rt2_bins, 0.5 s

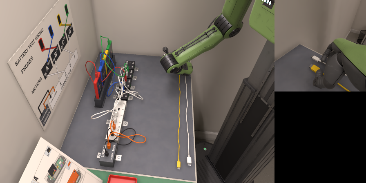R 100 -385 25, -10 -51 -86, -98 19 0, 14, tips 17 26 106, 17 68 107, 6 43 75, -10 41 66. Base. Camera 631 382 824, -24 -64 -73, -94 35 0

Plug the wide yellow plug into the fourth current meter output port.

0 127 127 126 129 129 128 217 128 128 128 128 128 128 128 128 128 128 128 128 128 128 128
